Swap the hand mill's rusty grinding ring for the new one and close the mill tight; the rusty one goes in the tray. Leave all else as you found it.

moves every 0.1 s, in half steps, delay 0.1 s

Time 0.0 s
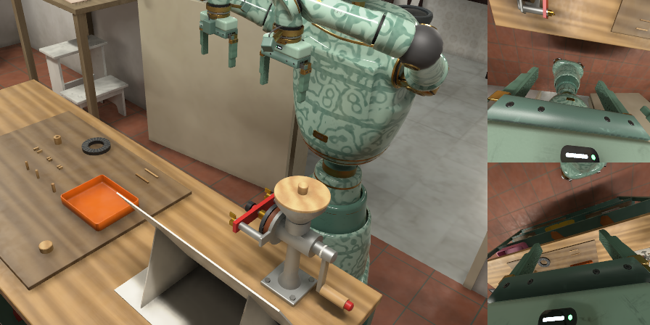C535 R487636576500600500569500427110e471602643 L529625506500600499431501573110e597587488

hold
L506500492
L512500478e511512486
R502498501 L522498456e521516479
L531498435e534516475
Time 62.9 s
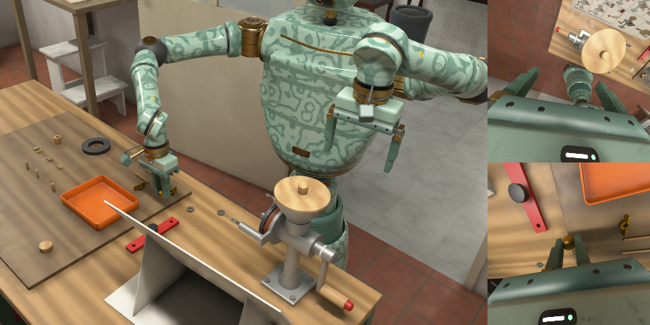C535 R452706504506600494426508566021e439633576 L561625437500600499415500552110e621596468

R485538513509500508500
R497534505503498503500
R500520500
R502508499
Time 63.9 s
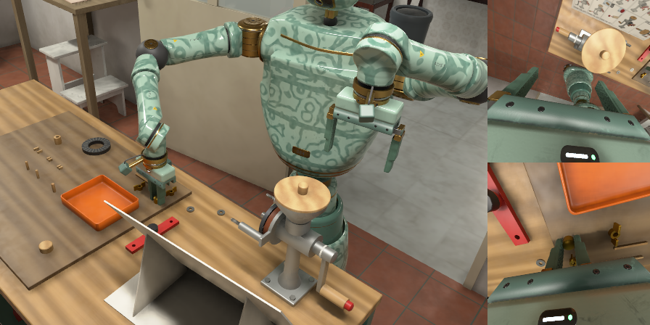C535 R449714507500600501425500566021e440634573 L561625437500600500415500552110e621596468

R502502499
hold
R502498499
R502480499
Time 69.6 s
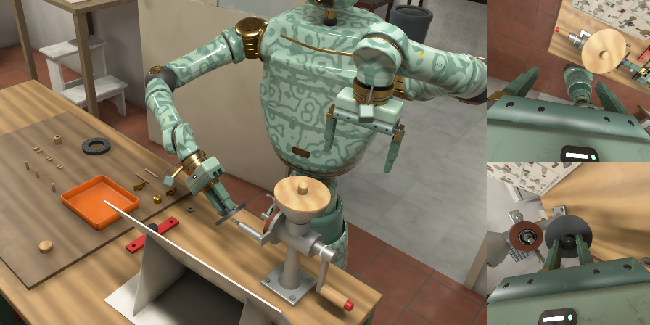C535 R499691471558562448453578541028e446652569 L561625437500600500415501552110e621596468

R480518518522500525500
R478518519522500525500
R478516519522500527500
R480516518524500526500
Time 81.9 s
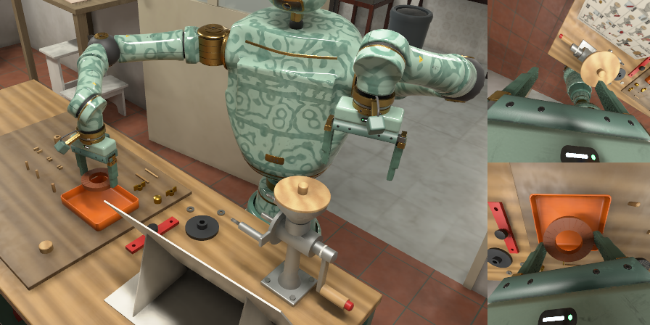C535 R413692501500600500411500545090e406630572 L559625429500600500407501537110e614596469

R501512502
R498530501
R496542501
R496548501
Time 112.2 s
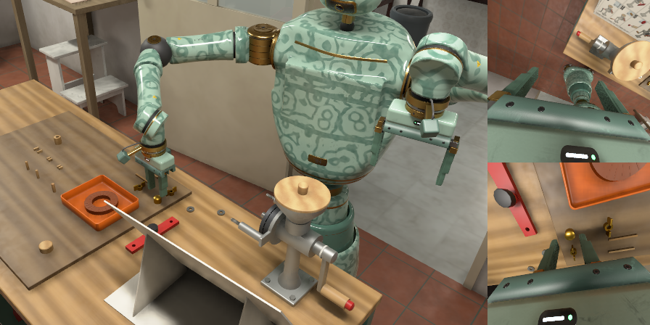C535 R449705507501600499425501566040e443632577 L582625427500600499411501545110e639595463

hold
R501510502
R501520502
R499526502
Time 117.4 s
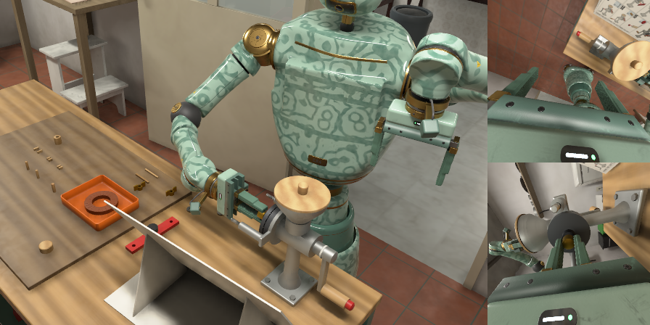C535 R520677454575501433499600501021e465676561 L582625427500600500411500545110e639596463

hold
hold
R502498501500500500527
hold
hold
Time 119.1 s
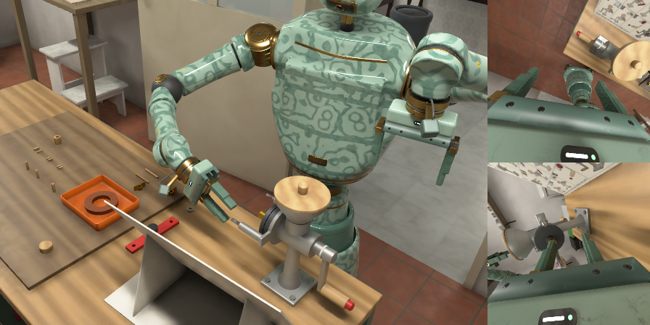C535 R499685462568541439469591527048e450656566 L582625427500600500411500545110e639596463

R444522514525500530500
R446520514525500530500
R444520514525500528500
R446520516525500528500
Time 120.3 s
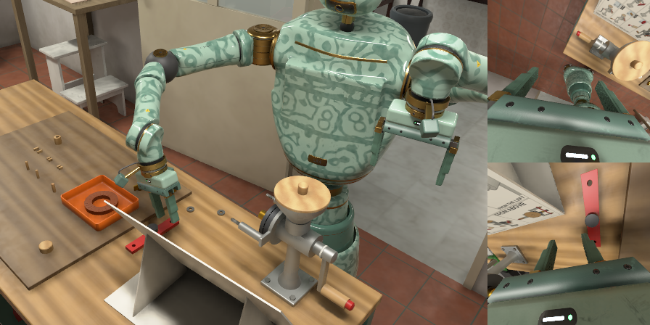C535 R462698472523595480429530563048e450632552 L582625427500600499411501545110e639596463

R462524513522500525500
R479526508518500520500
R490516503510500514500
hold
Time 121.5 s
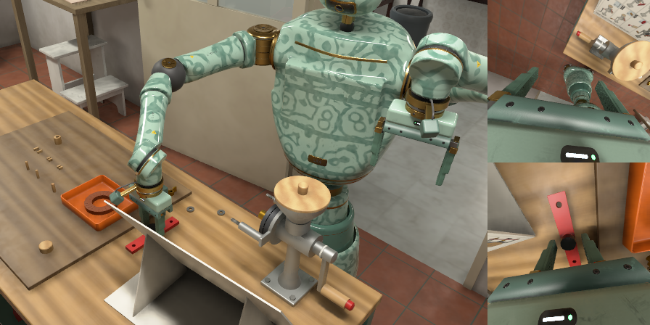C535 R451712475500600501425499567048e456635543 L582625427500600500411500545110e639596463

hold
R500500500
R500498500500498500500
hold
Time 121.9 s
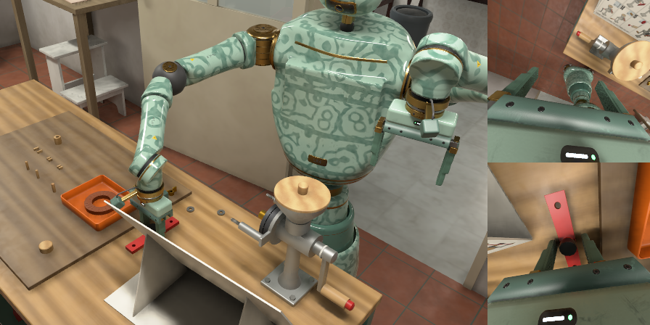C535 R451716475500600500425500567048e456637543 L582625427500600500411500545110e639596463

hold
R500498500500500500460
R501498502500500500460
R502500501500500500460
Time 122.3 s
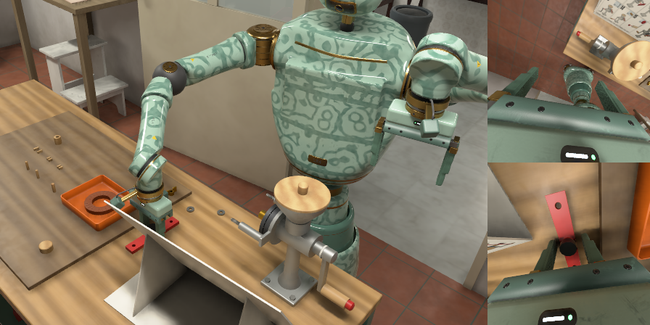C535 R451716475500600501425499566046e457637543 L582625427500600500411500545110e639596463

R501500502500500500490
R501496502500500500490
R502482501499500498490
R507462502497500497500
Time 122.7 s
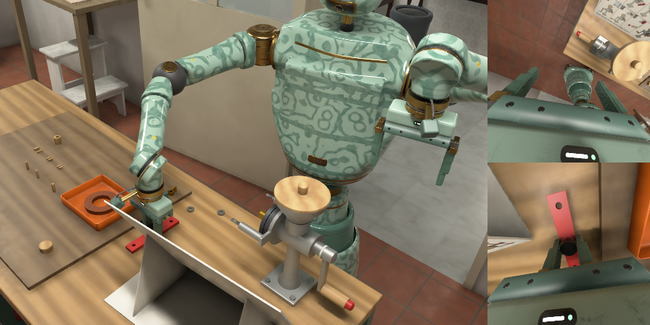C535 R451715475500600501425499566027e456637543 L582625427500600500411500545110e639596463

R525452507491500490500
R545452512482500480500
R553460516478500475500
R557470517478500473500
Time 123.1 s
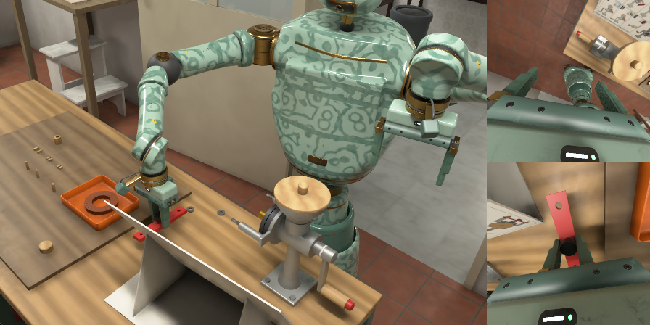C535 R458706477510599491425514565028e452633550 L582625427500600500411500545110e639596463

R558474512478500473500
R554472507478500473500
R553472503477500471500
R551474497475500472500
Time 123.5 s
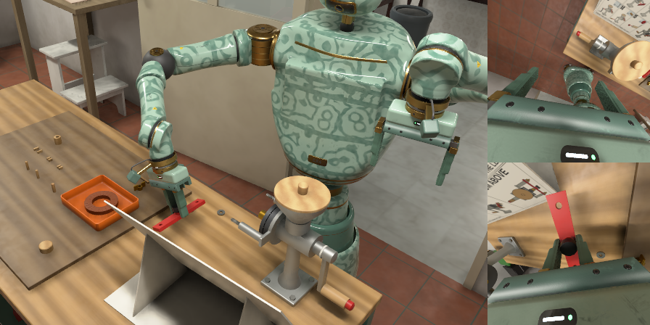C535 R470700479529592474431539561028e446636562 L582625427500600500411500545110e639596463

R548474492476500474500
R547472488477500471500
R544472487477500471500
R542472486476500474500
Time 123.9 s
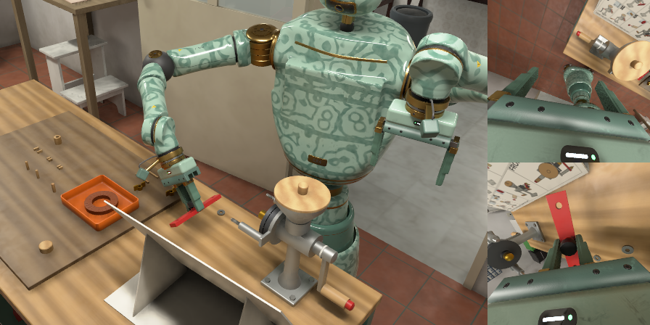C535 R480695477547578459441562552028e445640569 L582625427500600500411500545110e639596463

R542472486476500474500e501520516
R542472486476500474500
R541472484476500474500
R541472484477500471500
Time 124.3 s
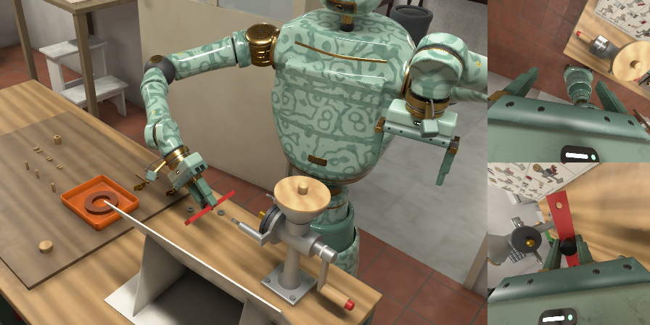C535 R488690474559562448453579540028e445646573 L582625427500600500411500545110e639596463

R542472486477500471500
R540470486476500474500
R540470486476500474500
R540470486478500473500
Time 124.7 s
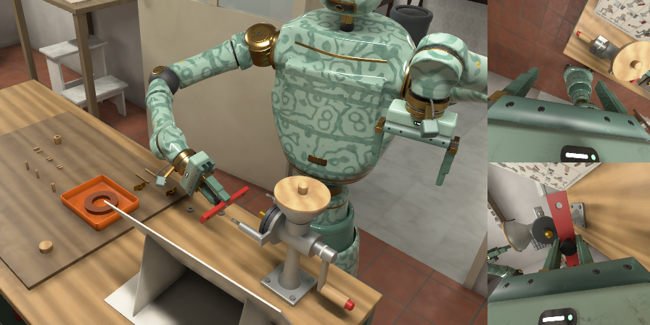C535 R498683470570535438473594523028e447654574 L582625427500600500411500545110e639596463

R539472484478500473500
R539476482476500474500
R534482482479502477500
R526488482484502482500
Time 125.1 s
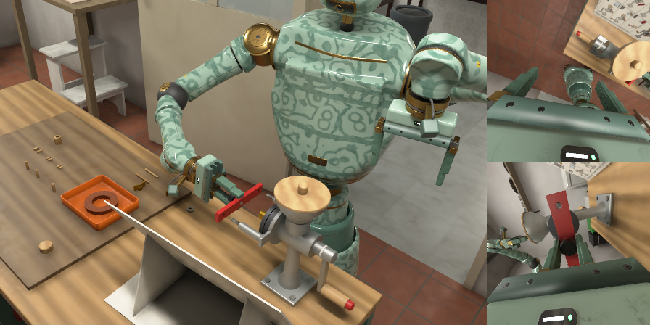C535 R506678466575512435491599507028e453666573 L582625427500600500411500545110e639596463

R516494489491500490500
R506498498497500497500
hold
hold
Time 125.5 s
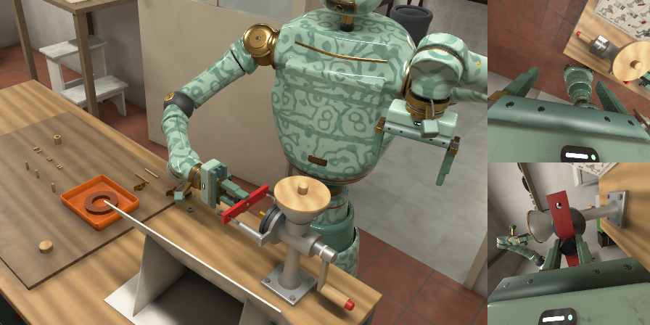C535 R510677463575501434499600500028e458673571 L582625427500600500411500545110e639596463

R505496496
R512496490
R518498489
R519498488
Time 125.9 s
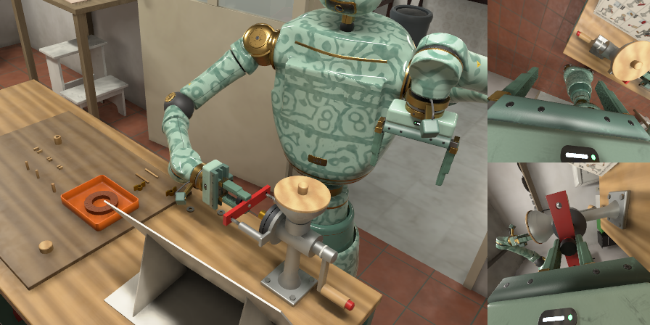C535 R511677462575501434499600500028e458673570 L582625427500600500411500545110e639596463

R521496486
R524498483
R521498486
R514498490
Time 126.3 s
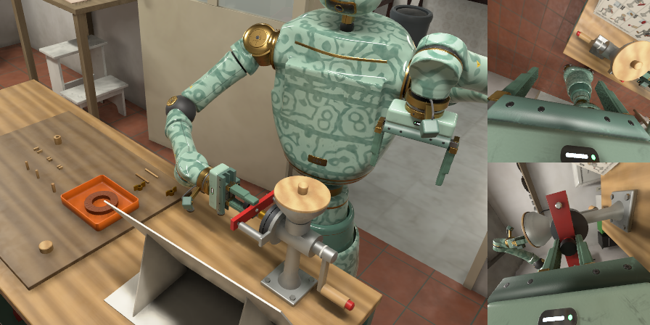C535 R515677459575501433499600500028e460674566 L582625427500600500411501545110e639596463

R507498496
hold
hold
R504498499500500500512
hold
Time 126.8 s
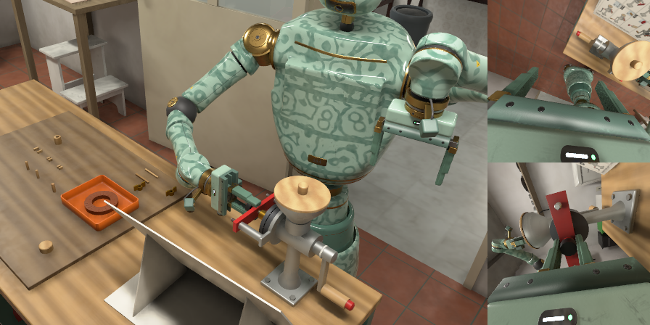C535 R516677457575501434499600500028e461674564 L582625427500600499411501545110e639596463

hold
hold
R497500505
R486500515
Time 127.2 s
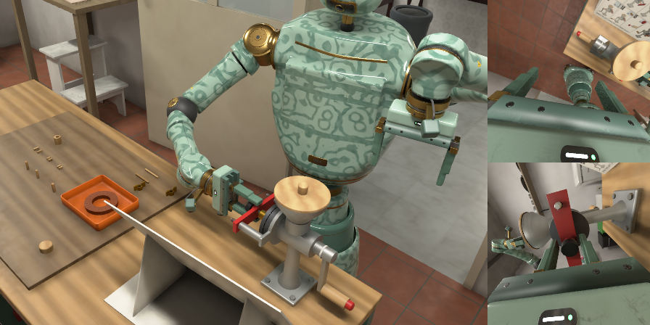C535 R517677457575501434499600500040e461674564 L582625427500600500411500545110e639596463

R472500527501500502500
R458506542507500508500
R450516548515500516500
R459522543519500523500
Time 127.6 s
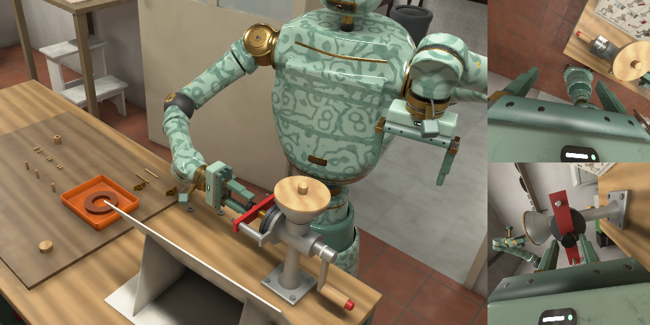C535 R513677461575503434498600501040e457671570 L582625427500600500411500545110e639596463

R468524534522498525500
R472524531524498526500
R474524531524500526500
R474526531522500527500
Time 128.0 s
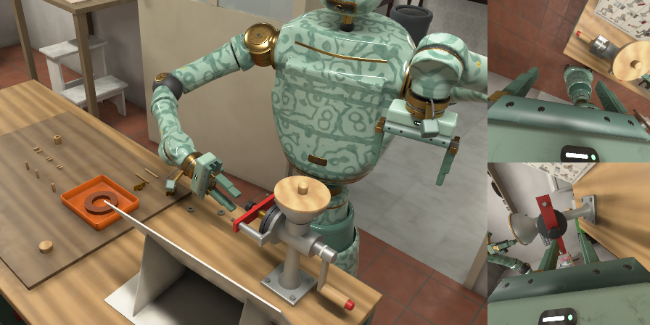C535 R503683471572529437478596519040e449658576 L582625427500600500411500545110e639596463

R472526531522498527500
R471524529524500526500
R472524531525500528500
R472524533525498528500
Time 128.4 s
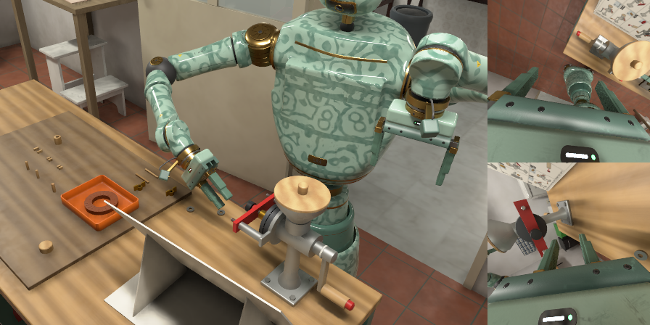C535 R496689478563553444460585535040e445647578 L582625427500600500411500545110e639596463

R472524531524500526500
R472522531524500526500
R470522532522500527500
R470522532522500527500
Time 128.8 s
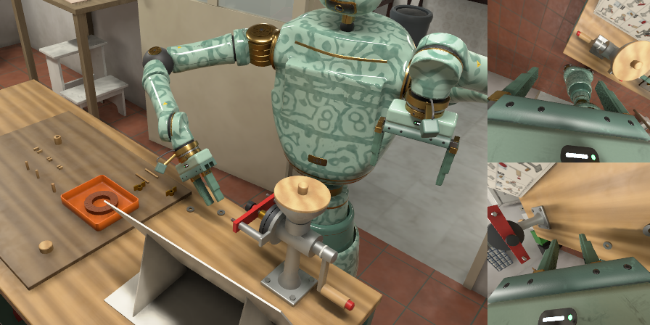C535 R490695485550574456444567550040e443640577 L582625427500600500411500545110e639596463

R470522534524500526500
R470520534524498526500
R470520534524498526500
R470520534525500528500
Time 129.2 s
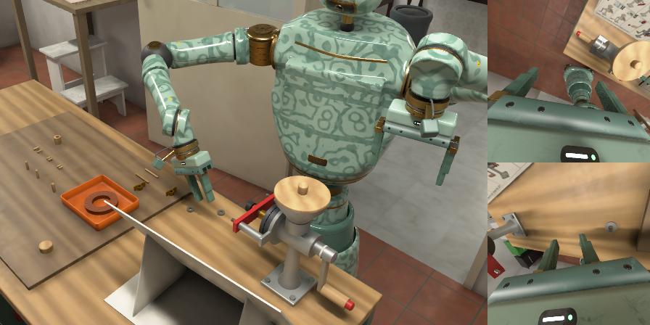C535 R484699491535588468434547559040e443636575 L582625427500600499411500545110e639596463

R470520534523500529500e502476479
R470520532522500527500
R471520529524500524500
R480524523521500523500
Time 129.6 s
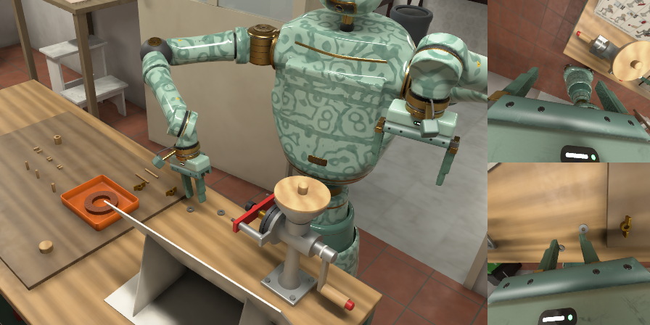C535 R477704499516598485427522565040e443631571 L582625427500600500411500545110e639596463

R487526514516500520500
R494514508510500512500
R499504502
hold
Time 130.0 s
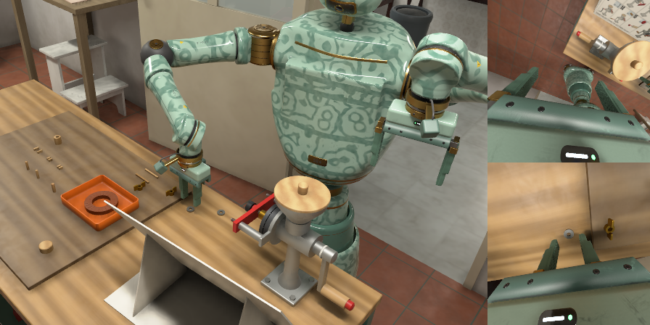C535 R473709503501600500425501566040e445630565 L582625427500600500411500545110e639596463

hold
hold
hold
R500510500
R500520500
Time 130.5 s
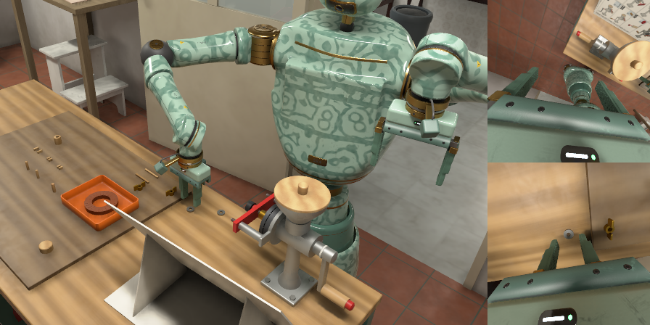C535 R473710503500600500425500566040e445631565 L582625427500600500411500545110e639596463

R501526502
R501526502
R500520500
R500514500
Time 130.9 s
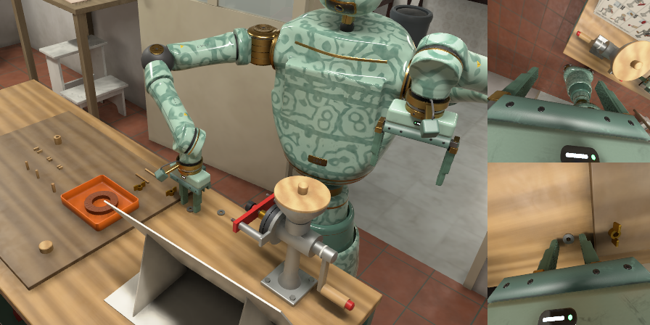C535 R472715503500600500425500566040e445633564 L582625427500600500411500545110e639596463

R502508501
hold
hold
R500498500
hold
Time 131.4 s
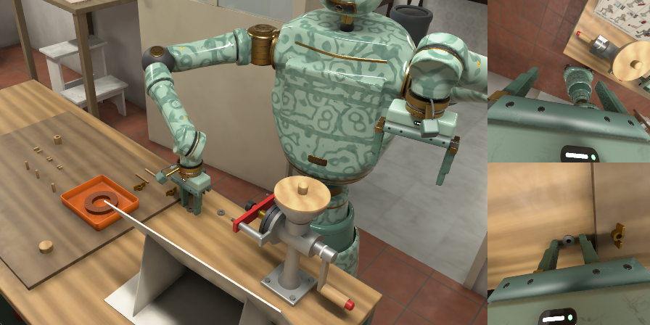C535 R473717503500600500425500566040e446635564 L582625427500600500411500545110e639596463

hold
hold
R500500500
hold
R500498500
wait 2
R501500502500500500460
hold
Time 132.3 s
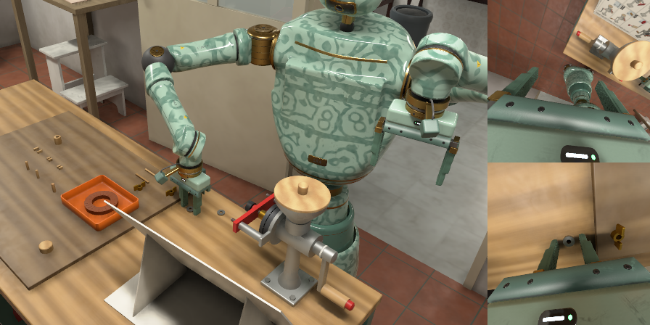C535 R472717503500600500425500566040e446634563 L582625427500600500411500545110e639596463

hold
hold
R502488499
R501468498499500498500
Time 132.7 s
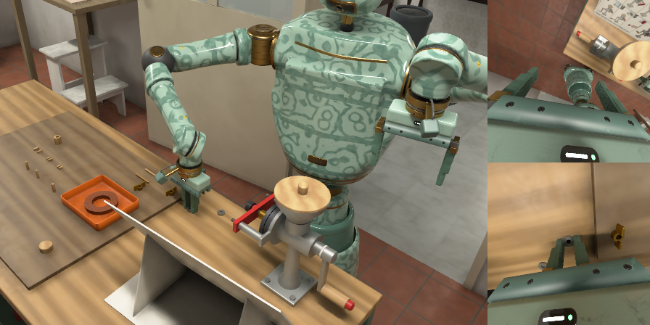C535 R472717503500600500425500566019e446634564 L582625427500600500411500545110e639596463

R507454488493500492500
R515454473484500482500
R522460460476500476500
R522468456475500472500
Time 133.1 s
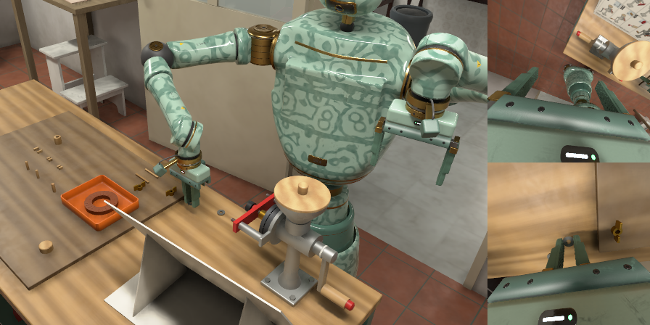C535 R474708499507600494425509566019e445632566 L582625427500600500411500545110e639596463

R522474456475500470500
R522474456473500471500
R522474456473500472500
R522472456475500472500
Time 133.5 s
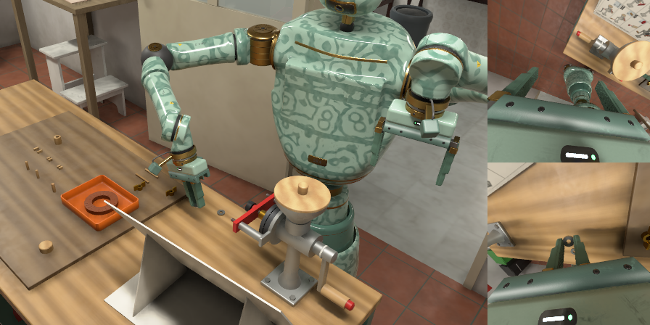C535 R479702489528593475430537561019e444636570 L582625427500600500411500545110e639596463

R523472458475500470500
R523472458475502470500
R523472458475502472500
R523470458473500472500
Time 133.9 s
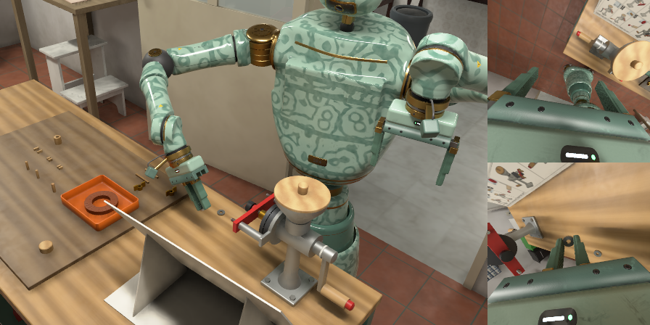C535 R484696479547578459442563552019e444641572 L582625427500600500411500545110e639596463

R521470458473500472500
R519470459475500472500
R520468461475500472500
R520468461475500472500
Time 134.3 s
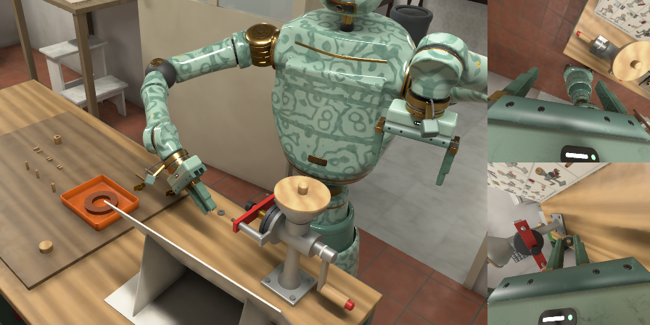C535 R488690471560560447455580540019e446648570 L582625427500600500411500545110e639596463

R522468460475500470500
R519468459475500470500
R520470461473502472500
R522472462473502472500
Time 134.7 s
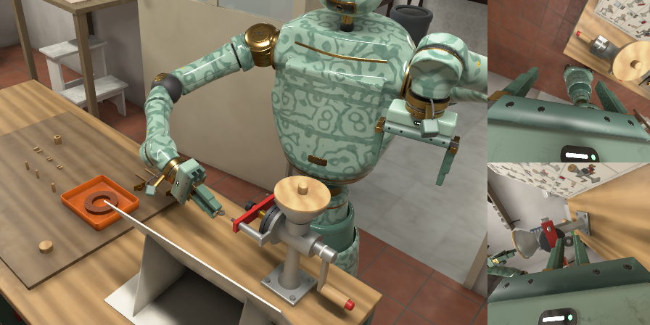C535 R493682461572531437477595520019e451658566 L582625427500600499411500545110e639596463

R525476464478500473500
R526482469481500477500
R521490479485502486500
R510496493494502493500
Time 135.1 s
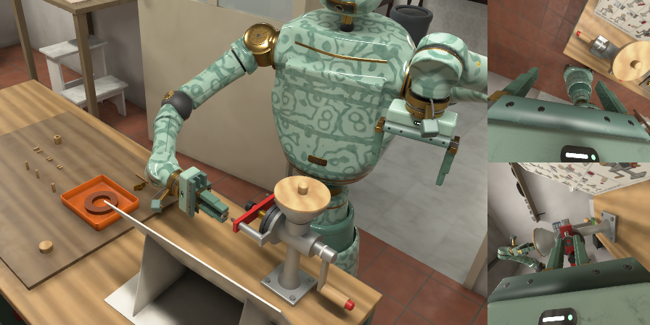C535 R497678453575507434494600505019e459669560 L582625427500600499411500545110e639596463

hold
hold
hold
R507498496500498500500
